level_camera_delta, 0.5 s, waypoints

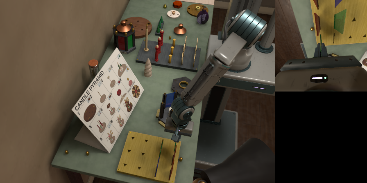R 164 1056 635, 0 100 0, -97 0 24, 2. Base. Camera 1145, 0 76 65, 100 0 0

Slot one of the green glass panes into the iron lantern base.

R507406538501478500498 B500500500
